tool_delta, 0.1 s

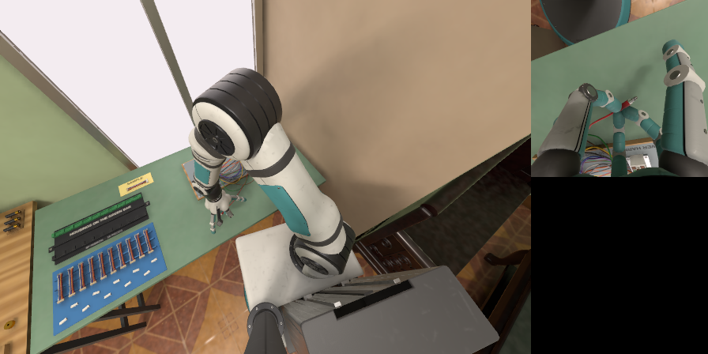R -182 789 305, 7 100 -3, -77 7 64, 4, tips 0 -9 132, 92 -30 144, 7 9 132, -6 7 132, -98 -32 141. Base. Camera 832, 0 85 53, 100 0 0

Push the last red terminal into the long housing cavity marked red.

R490519500507502536496t500505496i497501501m495494495r504495496l502500501 B500500500
